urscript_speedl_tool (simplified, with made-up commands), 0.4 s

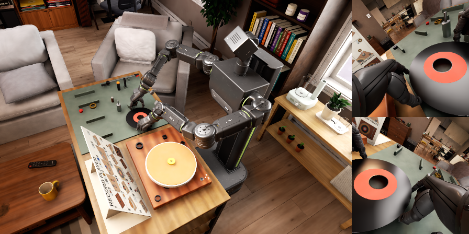R -181 1034 1042, 7 98 -19, -94 0 -34, 41, tips 11 3 104, 12 76 105, 5 37 62, -9 34 55, -18 33 50. L -124 1034 884, -7 98 19, 94 0 34, 42, tips 11 -4 104, 13 -80 106, 5 -37 61, -8 -34 54, -18 -33 49. Base. Camera 1067, 4 73 69, 100 -6 0

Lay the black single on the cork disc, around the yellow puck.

right: speedl(in_tool([0.056, -0.004, -0.111, 0.00, 0.00, 0.00]), a=5)
right: rq_move(129)
right: set_thumb([0.000, 0.000, 0.000])
right: set_index([0.000, 0.000, 0.000])
right: set_middle([0.000, 0.000, 0.000])
right: set_ring([0.000, 0.000, 0.000])
right: set_little([0.000, 0.000, 0.000])
left: speedl(in_tool([-0.005, 0.004, -0.126, 0.00, 0.00, 0.00]), a=5)
left: rq_move(125)
left: set_thumb([0.000, 0.000, 0.000])
left: set_index([0.000, 0.000, 0.000])
left: set_middle([0.000, 0.000, 0.000])
left: set_ring([0.000, 0.000, 0.000])
left: set_little([0.000, 0.000, 0.000])
set_base([0.000, 0.000, 0.000])
